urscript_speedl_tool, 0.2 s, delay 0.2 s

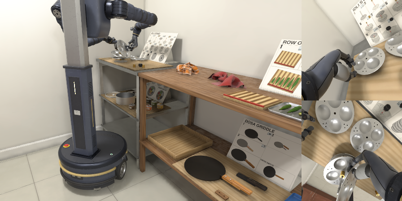R -216 194 2017, -72 54 -43, 42 84 35, 0, tips 3 48 120, 21 40 119, 8 60 127, -10 43 56, -22 42 51. L -309 236 2209, 26 92 31, -57 40 -71, 17, tips 15 -31 125, 24 -62 126, 6 -63 125, -10 -40 66, -21 -39 60. Base. Camera 1168, 1 33 95, 100 -2 0

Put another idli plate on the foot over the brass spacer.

speedl(in_tool([-0.002, 0.003, 0.001, 0.00, 0.00, 0.00]), a=5) # right
rq_move(255) # right
set_thumb([0.007, -0.001, -0.002]) # right
set_index([0.000, 0.000, 0.000]) # right
set_middle([-0.001, -0.010, -0.010]) # right
set_ring([0.000, 0.000, 0.000]) # right
set_little([0.000, 0.000, 0.000]) # right
speedl(in_tool([0.016, -0.091, 0.057, 0.04, -0.10, -0.20]), a=5) # left
rq_move(210) # left
set_thumb([0.000, 0.000, 0.000]) # left
set_index([0.000, 0.000, 0.000]) # left
set_middle([0.000, 0.000, 0.000]) # left
set_ring([0.000, 0.000, 0.000]) # left
set_little([0.000, 0.000, 0.000]) # left
set_base([0.000, 0.000, 0.00])
